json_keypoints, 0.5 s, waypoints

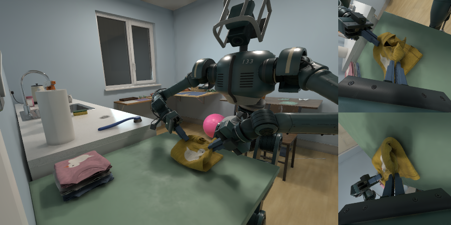R 397 -72 908, -1 78 -62, -39 -58 -72, 4. L 395 59 907, 1 -79 -61, -39 56 -73, 5. Base. Camera 897 369 1182, -66 -71 -23, -72 69 -5
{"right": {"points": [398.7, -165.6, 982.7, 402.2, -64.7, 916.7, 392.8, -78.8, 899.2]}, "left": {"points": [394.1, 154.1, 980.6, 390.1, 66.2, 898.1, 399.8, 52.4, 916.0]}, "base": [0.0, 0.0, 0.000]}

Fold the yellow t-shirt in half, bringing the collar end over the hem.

{"right": {"points": [387.3, -166.0, 964.5, 387.6, -65.8, 897.8, 384.4, -78.1, 882.3]}, "left": {"points": [382.1, 155.0, 962.4, 381.3, 66.1, 881.2, 384.7, 54.1, 896.8]}, "base": [0.1, 0.0, 0.000]}
